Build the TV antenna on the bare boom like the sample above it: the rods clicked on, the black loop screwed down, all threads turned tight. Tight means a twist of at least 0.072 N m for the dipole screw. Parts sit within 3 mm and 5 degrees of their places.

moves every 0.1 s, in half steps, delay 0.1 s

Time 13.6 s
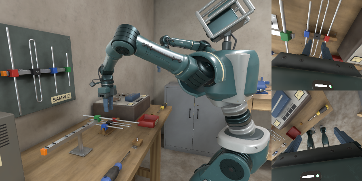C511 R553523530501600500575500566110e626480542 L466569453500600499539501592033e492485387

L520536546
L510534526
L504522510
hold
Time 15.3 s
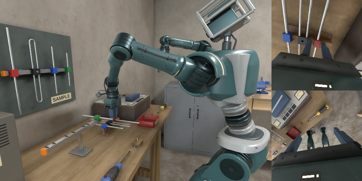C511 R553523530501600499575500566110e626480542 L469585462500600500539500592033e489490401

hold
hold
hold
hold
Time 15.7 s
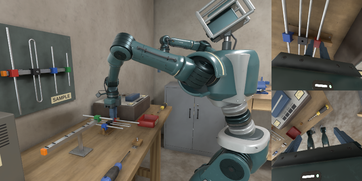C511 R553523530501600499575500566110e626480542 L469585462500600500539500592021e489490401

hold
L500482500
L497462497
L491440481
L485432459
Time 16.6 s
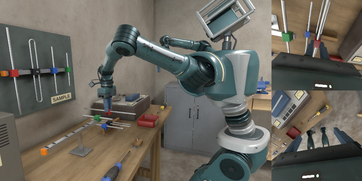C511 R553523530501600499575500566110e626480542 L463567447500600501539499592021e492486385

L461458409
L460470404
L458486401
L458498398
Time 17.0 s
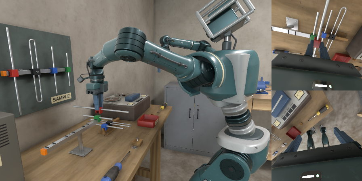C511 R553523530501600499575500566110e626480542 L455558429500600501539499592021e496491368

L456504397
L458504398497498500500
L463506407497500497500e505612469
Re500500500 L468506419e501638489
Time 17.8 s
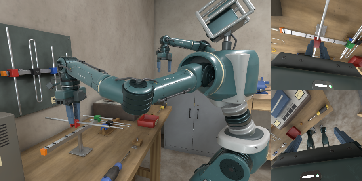C511 R553523530501600499575500566110e626480542 L439559391500600501540499592021e500528355

L459502400e500484494
L464502412
L471506432
R500500500 L481514458
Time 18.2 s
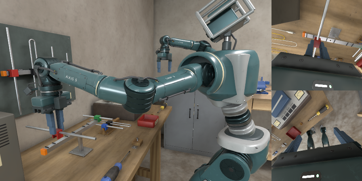C511 R553523530501600499575500566110e626480542 L431560372500600501539499592021e501526354

L490516480
L495514491
hold
hold
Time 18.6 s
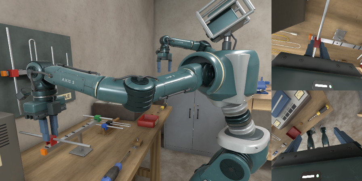C511 R553523530501600499575500566110e626480542 L429563368500600500539500592021e501525354

hold
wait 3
L500502500
L497506500
L496510501
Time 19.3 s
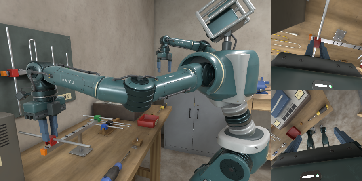C511 R553523530501600499575500566110e626480542 L429563368500600500539500592021e501525354

L493510501
L494516500
L496520498
L499514501
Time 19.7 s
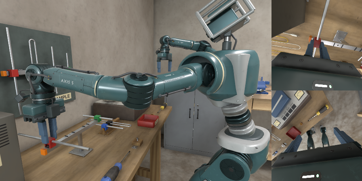C511 R553523530501600499575500566110e626480542 L428566368500600500539500592021e500524354

L501508501
L500510500
L500514500
L500518500
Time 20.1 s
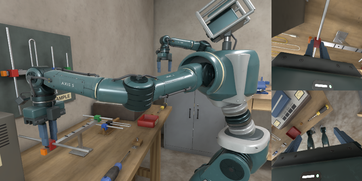C511 R554523530501600499575500566110e626480542 L428567368500600500539500592021e500525354

L500522500
L500528500
L499532499
L500538497
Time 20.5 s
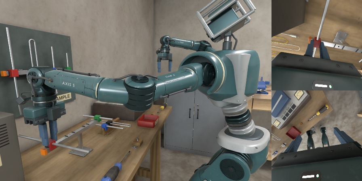C511 R554523530501600499575500566110e626480542 L428567368499600500539501592021e501525354

L500542497
L500546500
L497504500500500497500
hold
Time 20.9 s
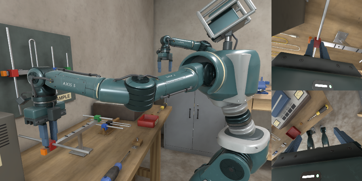C511 R554523530500600499575500566110e626480542 L428567368498600500539501592021e501526354

hold
hold
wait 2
L499500501500500500500
L499498501
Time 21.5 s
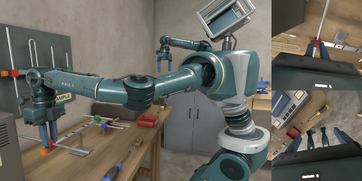C511 R554523530501600499575500566110e626480542 L428567368500600500539500592021e500525354

hold
hold
L500500500
hold
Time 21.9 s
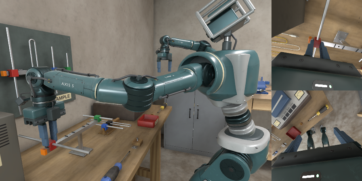C511 R553523530501600499575500566110e626480542 L428567368500600500539500592021e500525354

hold
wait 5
L500500500500500500512
hold
hold
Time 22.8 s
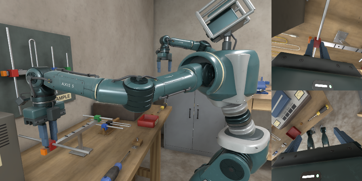C511 R553523530501600499575500566110e626480542 L428567368500600500539500592026e501526354

hold
L500496500
L500478503
L502462511
L516464542
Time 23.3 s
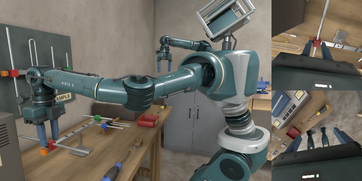C511 R553523530501600499575500566110e626480542 L428566369500600500539500592033e500525354

L533478573
L541492594
L545496602
L546498606
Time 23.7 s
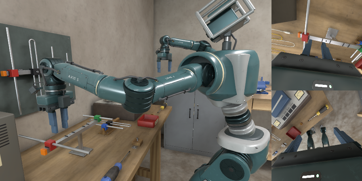C511 R553523530501600499575500566110e626480542 L433561381499600500539500592033e501526354

L545498607e496446498
Re500500500 L542496604501500501500e494394502
L545496602e495374515
L545496605
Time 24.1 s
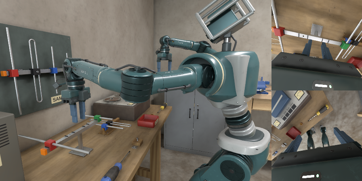C511 R553523530501600499575500566110e626481542 L443561403499600499540501592033e500516355

L545502607
L543500609
L543500606
L540502593
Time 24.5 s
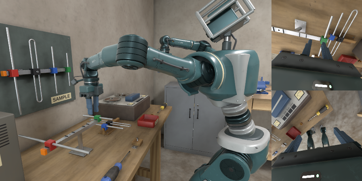C511 R553523530501600500575500566110e626480542 L453560424500600499539501592033e497495364

L532508576
L518526548
L507544523
L501556507
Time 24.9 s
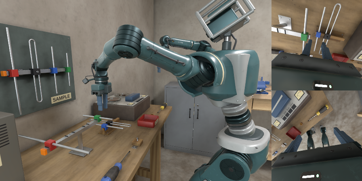C511 R553523530501600499575500566110e626480542 L460563439500600499539501592033e494488376

L500556500
L500550500
L500538500
L500522500
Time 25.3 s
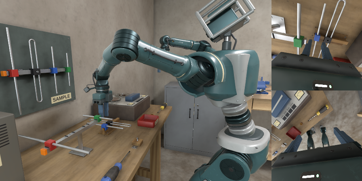C511 R553523530501600499575500566110e626480542 L460574440501600500539500592033e492491378

hold
hold
hold
hold
L500514500
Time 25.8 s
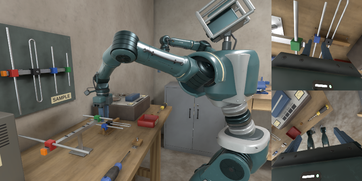C511 R553523530501600499575500566110e626480542 L460577440501600500539500592033e491492379

L499530501
L499538501
L499534501500500503500
L500522500
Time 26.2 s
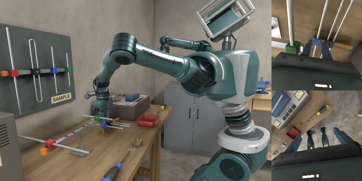C511 R553523530501600499575500566110e626480542 L460582441501600500539500592033e491493381

L500508500
hold
L500500500500500500467
hold
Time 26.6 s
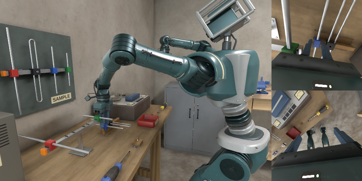C511 R553523530501600499575500566110e626480542 L460584441499600500539500592033e490494381

hold
hold
hold
hold
L500482500
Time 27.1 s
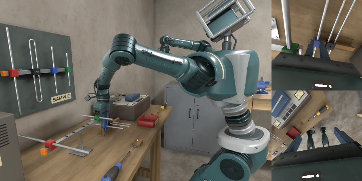C511 R553523530501600499575500566110e626480542 L460584441499600500539500592021e490494381

L500462500
L501434501
L500416497
L494406484500500497500
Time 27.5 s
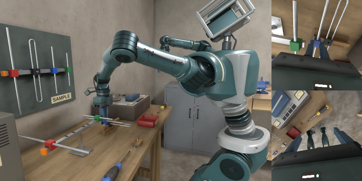C511 R553523530501600499575500566110e626480542 L460575441499600500539500592021e491492379

L486410467
L474432440
L464458420
L459486406
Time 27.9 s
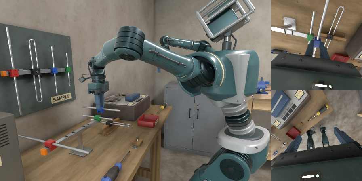C511 R553523530501600499575500566110e626480542 L456558432500600501539499592021e495490371

L459504406
L463516413
L467518427
L479522452
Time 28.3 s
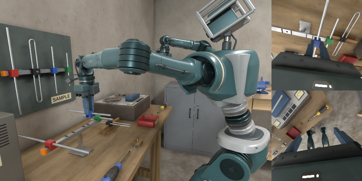C511 R553523530501600499575500566110e626480542 L448558414500600501539499592021e499501359

L490526474497500500500
L495520488
hold
L499502499
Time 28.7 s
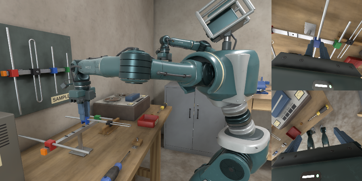C511 R553523530501600499575500566110e626480542 L445562409500600500539500592021e499507356

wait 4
L501502501
L501508501
L501512499
L501512499
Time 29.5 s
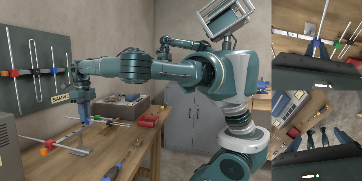C511 R553523530501600499575500566110e626480542 L445563409500600500539500592021e499508356

L500512500500498500500
L500512500
L500512500
L500512500
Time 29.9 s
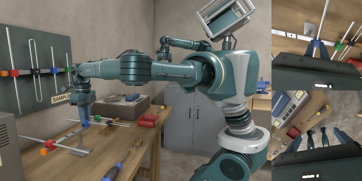C511 R553523530501600499575500566110e626480542 L446566409500600500539500592021e499509356

L500512500
L500510500
L500514500
L500520500
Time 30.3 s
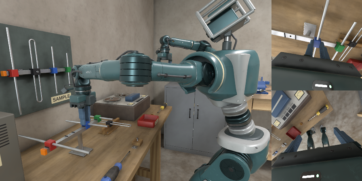C511 R554523530501600499575500566110e626480542 L446567409500600500539500592021e499509356

L499524499
L499528499
L499532499
L499536499
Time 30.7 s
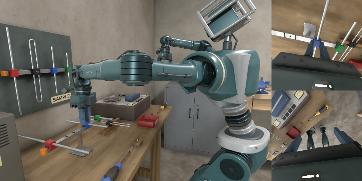C511 R554523530500600499575500566110e626480542 L446568409499600500539500592021e499509356

L500542497
L497506500
L497504500
hold
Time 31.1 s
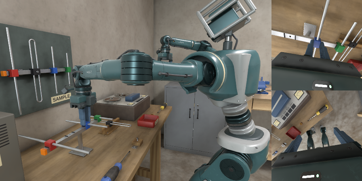C511 R554523530501600499575500566110e626480542 L446568409499600500539500592021e499509356

hold
hold
hold
L500500500
L500496500
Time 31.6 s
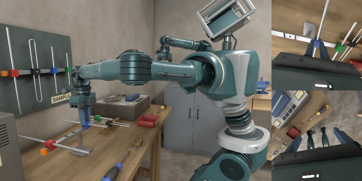C511 R554523530501600499575500566110e626480542 L446568409500600500539500592021e499509356

hold
hold
L499496501500500500512
hold
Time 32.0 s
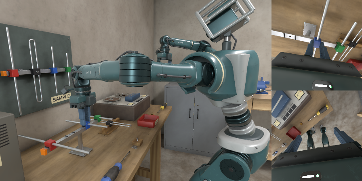C511 R553523530501600499575500566110e626480542 L446568409500600500539500592021e499509356

hold
hold
L501498499
L501484501
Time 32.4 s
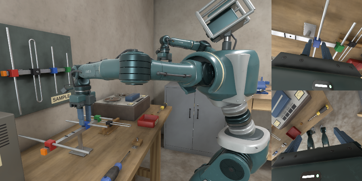C511 R553523530501600499575500566110e626480542 L445567409500600500539500592033e499508356

L504472507500500500507
L514472533
L527486564
L536494588501502501500
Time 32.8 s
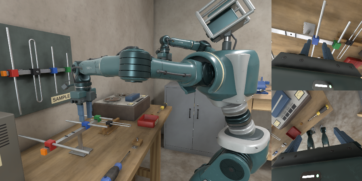C511 R553523530501600500575500566110e626480542 L447563411500600500538500592040e499505357

L540498596
L541500597
L541504597
L539522591
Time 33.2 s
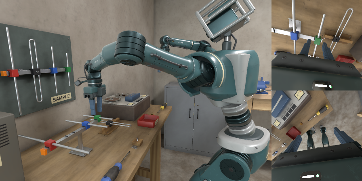C511 R553523530501600500575500566110e626480542 L455563430500600500539500592040e496493369

L533542583
L529552568
L522550555
L515542535
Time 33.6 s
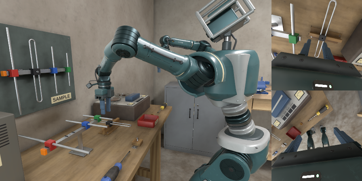C511 R553523530501600500575500566110e626480542 L462570447500600499539500592040e492488384

L507534517
L501520504
hold
hold
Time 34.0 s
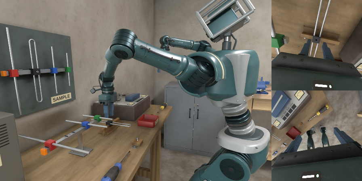C511 R553523530501600500575500566110e626480542 L465577452500600500539500592040e490489389

hold
hold
L499514499
L499530499
L499538499
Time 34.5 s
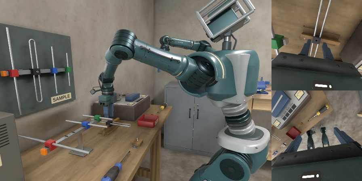C511 R553523530501600499575500566110e626480542 L464579451500600500539500592040e490489389

L500534500499500501500
L500522500
hold
hold
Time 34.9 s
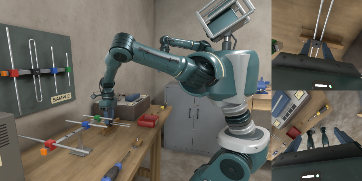C511 R553523530501600499575500566110e626480542 L464585451500600499539501592040e489491392

L500498500500500500460
hold
L500500500
hold
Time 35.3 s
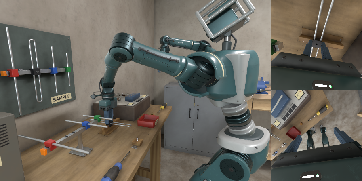C511 R553523530501600499575500566110e626480542 L464584451500600499539501592029e489491392

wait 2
L501480499
L499458496
L491434478
L483420457501500499500
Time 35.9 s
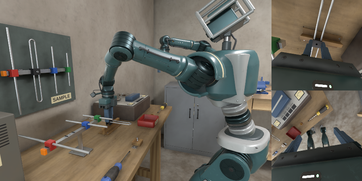C511 R553523530501600499575500566110e626480542 L464581451500600500539501592029e490490390

L475410442
L473412433
L468426424
L463444413
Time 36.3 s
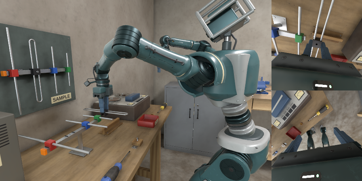C511 R553523530501600499575500566110e626480542 L460563440500600501539499592029e494488376

L458470401
L455490395
L454502391
L454504391497498500500
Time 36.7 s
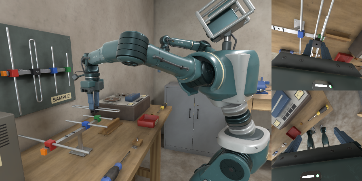C511 R553523530501600499575500566110e626480542 L451555421500600501539499592029e498496362

L454508391497500500500e508602464
Re500500500 L455514395e501632486
L463522407497500497500e497616503
L471528419e501570504
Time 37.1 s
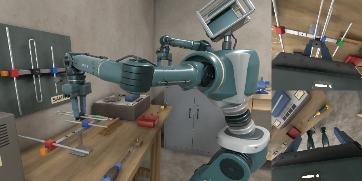C511 R553523530501600499575500566110e626480542 L441556400499600501540499592029e500517355

L480526448e504528499
L490528471e507512493
L495520488e506506495
L498512494e503504497
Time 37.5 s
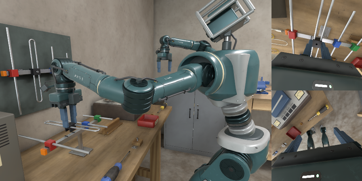C511 R553523530501600499575500566110e626480542 L437561389500600500539500592029e500527355

hold
hold
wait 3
L499506501
L497514500
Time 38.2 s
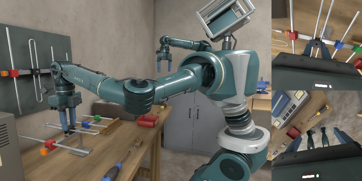C511 R553523530501600499575500566110e626480542 L436563388500600500539500592029e501528354

L497518500
L500520500
L500518500
L500514500
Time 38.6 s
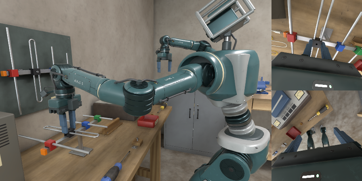C511 R553523530501600499575500566110e626480542 L436566388500600500539500592029e501529354

hold
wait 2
L500500500
L500496500
L501494501
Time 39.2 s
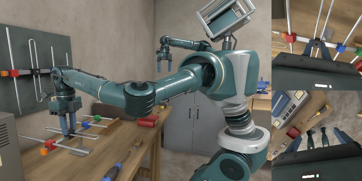C511 R553523530501600499575500566110e626480542 L436567388500600500539500592029e501529354

hold
L500498503
L499504501
L500506500
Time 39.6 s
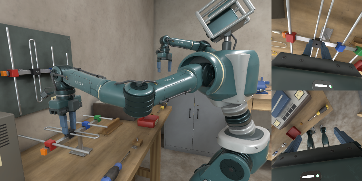C511 R553523530501600499575500566110e626480542 L436567388500600500539500592029e501529354

L500508500
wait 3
L500500500
L500496500
L500494500
